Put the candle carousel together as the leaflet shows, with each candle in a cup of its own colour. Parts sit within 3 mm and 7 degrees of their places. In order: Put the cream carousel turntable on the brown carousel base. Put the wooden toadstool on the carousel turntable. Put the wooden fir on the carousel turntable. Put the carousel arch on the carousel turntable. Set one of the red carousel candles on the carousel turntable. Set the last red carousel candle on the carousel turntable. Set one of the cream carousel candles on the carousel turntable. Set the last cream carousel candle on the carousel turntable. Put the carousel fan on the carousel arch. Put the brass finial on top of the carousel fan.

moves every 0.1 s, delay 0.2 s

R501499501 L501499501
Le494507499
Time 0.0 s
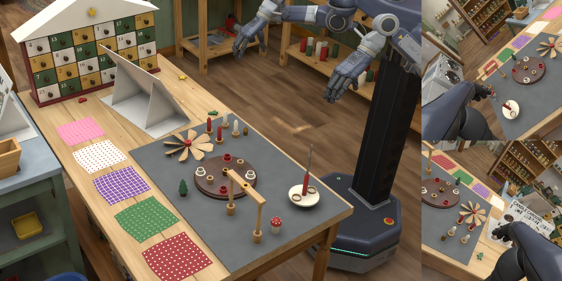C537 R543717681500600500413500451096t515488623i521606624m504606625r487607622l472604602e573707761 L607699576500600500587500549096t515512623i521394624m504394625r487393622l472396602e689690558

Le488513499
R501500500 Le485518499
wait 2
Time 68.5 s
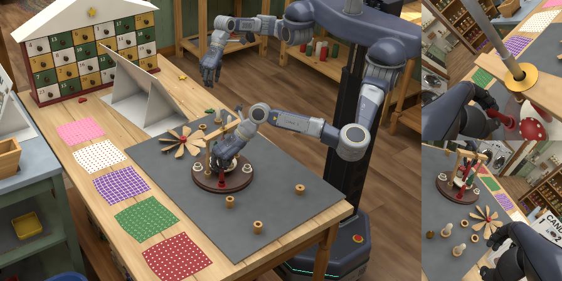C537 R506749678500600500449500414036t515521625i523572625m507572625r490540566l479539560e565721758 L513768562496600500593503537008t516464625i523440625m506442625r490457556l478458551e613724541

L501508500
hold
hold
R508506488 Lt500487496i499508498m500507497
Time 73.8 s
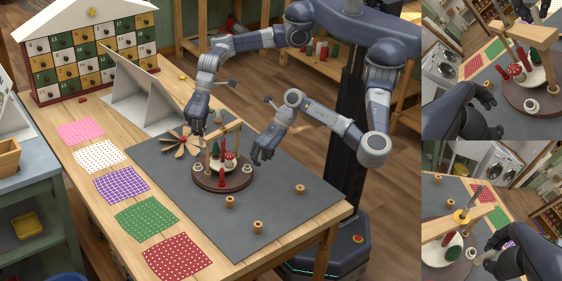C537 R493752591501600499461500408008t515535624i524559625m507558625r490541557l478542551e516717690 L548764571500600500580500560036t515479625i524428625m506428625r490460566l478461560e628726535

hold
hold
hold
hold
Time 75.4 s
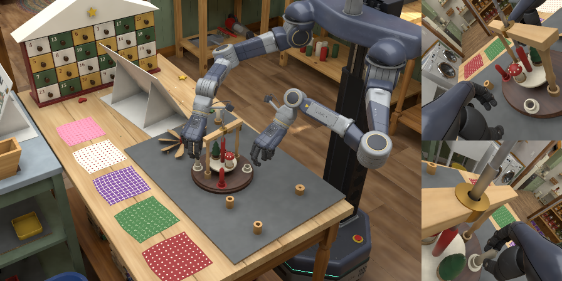C537 R491772586499600496460495408008t515535624i524559625m507558625r490543556l478542551e519727689 L548764571500600500580500560036t515479625i524428625m506428625r490460566l478461560e628726535

R500500500t502513496i498493498m499494498
Rt501504499i499498499m500498499 L501500500500501500500
Rt500499500i500501500m500501500
Rt500498500i500502500m500502500
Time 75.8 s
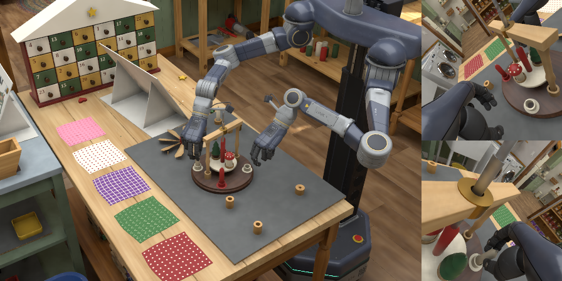C537 R491772586498600495460495408009t515535624i524560625m506558625r490543556l478542551e519727689 L548764571500600500580500560036t515479625i524428625m506428625r490460566l478461560e628726535

Rt500497500i500503500m500503500
R501497501t500496500i500504500m500504500 L500499503
R501484501t500488500i500511500m500513500r500498504l501498502 L501498517
R501470501t500484500i500515500m500517500r500499503l500499503 L502497533
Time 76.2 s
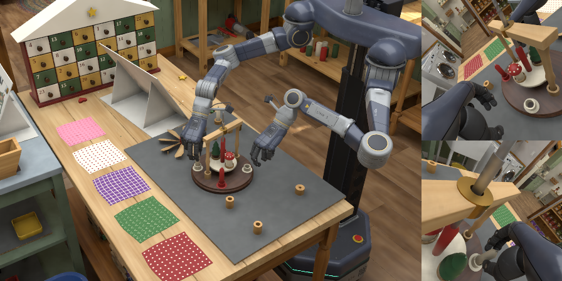C537 R491772586498600496460495408016t515532624i524563625m506561625r490543556l478542551e519727689 L548764572500600500580500559036t515479625i524428625m506428625r490460566l478461560e628726535

R500462504r500498507l501498506e494481500 L502497545e465502514
R499460508500501500500r500500504l500499504e493479503 L502497551e458501520
R496459516500503500500r500499503e494479509 L501496553e456502525
R493458523501504499500r500500502l500500502 L499496553e456502531
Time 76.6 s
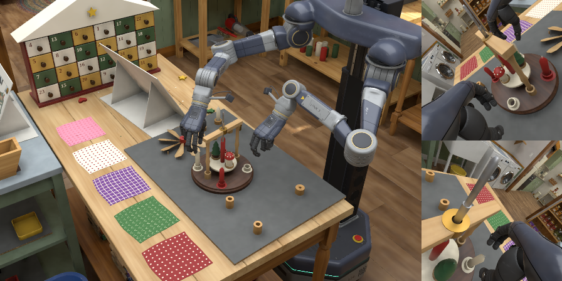C537 R490756588498600496460495409046t515517624i524577625m506577625r490541562l479540556e517719690 L549763590500600500580500559036t515479625i524428625m506428625r490460566l478461560e613727541

R491459528501505499500r500500502 L496497552e457501536
R490460531501506500500r500500502 L493497552e457491536
R490460531501506500500r500500502l500500501 L488497550e458476535
R490459531501506499500 L483497548e461466536
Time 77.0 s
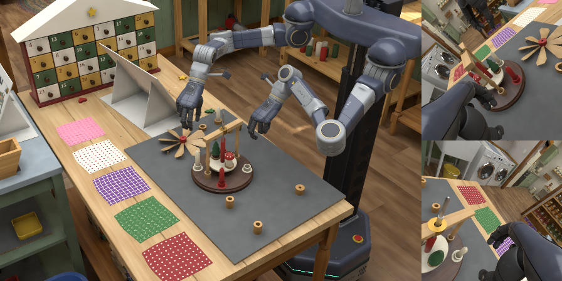C537 R487741598498600497454496411048t515515624i524578625m506578625r490541564l478540558e515713696 L548762610500600500580500560036t515479625i524428625m506428625r490460566l478461560e599727553

R490460530502506499500r500499501l501500501 L478496546e467468538
R491460530502505499500 L474496544e474481542
R491460531501505499500 L470496542e480490543
R491463533501506500500 L468496540e485494542
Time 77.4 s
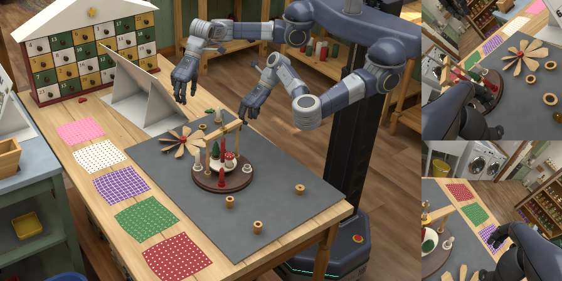C537 R481721614499600498445498417048t515515624i524578625m506578625r490540566l479540559e515701705 L537760634501600500580500560036t515479625i524428625m506428625r490460566l478461560e579714575

R494475539501505500500 L468497539501500501500e488494544
R498488542501503500500 L468500538e491494545
R501499537501502500500 L468505538e495498547
R503507528 L470510536e499504549
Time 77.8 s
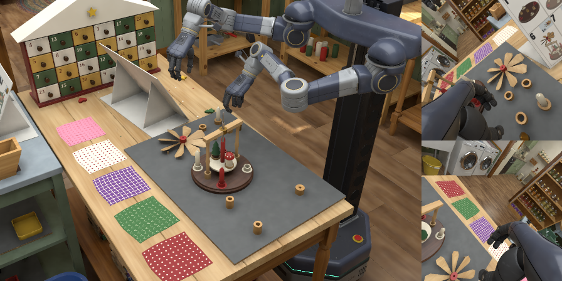C537 R478709631499600499439499421048t515515624i524578625m506578625r490540566l479540559e518696716 L523760652501600500580499560036t515479625i524428625m506428625r490460566l478461560e573710596

R503506514 L477513529
L484513520
L492507509
hold
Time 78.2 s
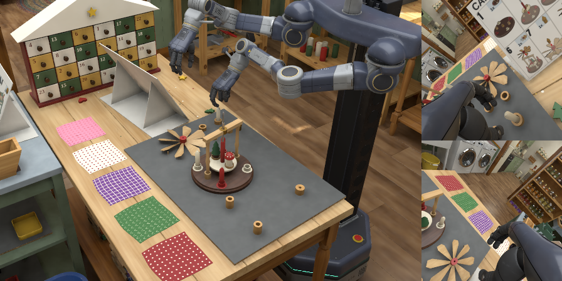C537 R479712639500600500438500421048t515515624i524578625m506578625r490540566l479540559e521699722 L512765667501600500580499560036t515479625i524428625m506428625r490460566l478461560e574711614

L501500498
hold
hold
hold
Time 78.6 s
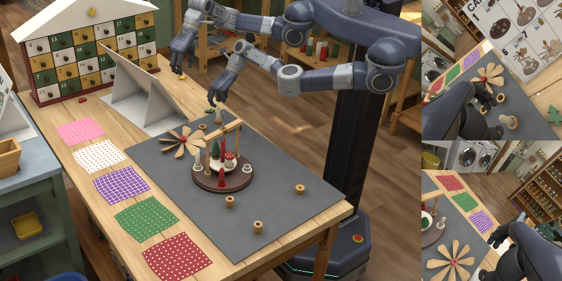C537 R479712638500600500438500421048t515515624i524578625m506578625r490540566l479540559e521699721 L511766667500600500580500560036t515479625i524428625m506428625r490460566l478461560e574712615

L501511499t500493500i500505500m500505500
L501523499
L501525499i500505500m500505500
L501521499t500494500i500505500m500505500
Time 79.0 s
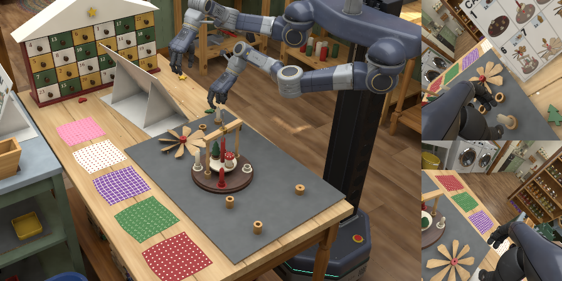C537 R479712638500600500438500421048t515515624i524578625m506578625r490540566l479540559e521699722 L511771667500600500580500560028t515474625i524431625m506431625r490460566l478461560e575714616

L502512500t500495500i500505500m500505500
L502503500t500495500i500505500m500505500
Lt499494500i500505500m500505500
Lt499494500i500505500m500505500
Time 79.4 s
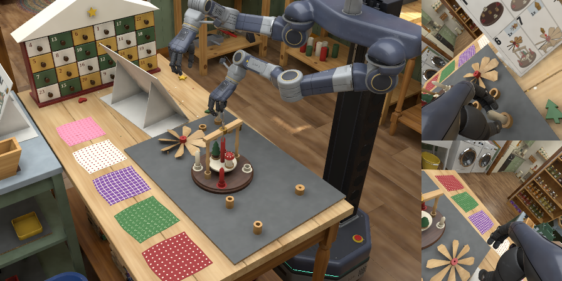C537 R479712638500600500438500421048t515515624i524578625m506578625r490540566l479540559e521699722 L511777667500600500580500560018t516469625i524436626m506436625r490460566l478461560e576717616

Lt500494500i500506500m500505500
L502497499t500496498i500501499m500501499
L503485498t501490496i499503498m500504497r500500499l501499499
L505473495t502483493i499506497m500507496r500500497l501500497e495486491
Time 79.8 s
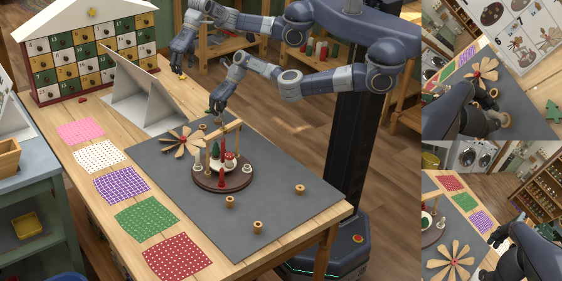C537 R479712638500600500438500421048t515515624i524578625m506578625r490540566l479540559e521699722 L511777667500600500580500560011t515466626i524441626m506440626r490460566l478461560e576718616

L515471482500499500500t502481493i498509497m500509496
L526477469r500500497l501500497
L534482464500497500500t502483494r500500497l501499497
L539486464499494500500e503502460
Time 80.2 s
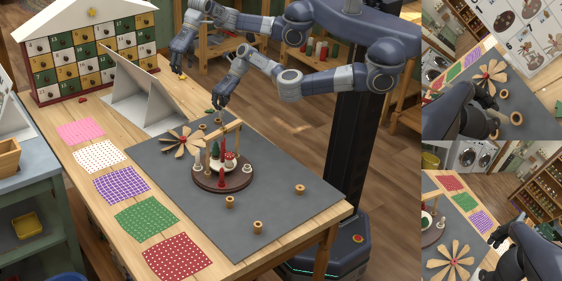C537 R479712639500600500438500421048t515515624i524578625m506578625r490540566l479540559e521699722 L517766659500600500580500560009t515463624i524440625m507440625r490460563l479461557e573714604

L541488465499493499500r500500497l500500498e505502463
L541489465500493499500r500499497l500500498e506496464
L539489463500492499500e506483463
L535488459499491500500r500499497l500499498e507472462
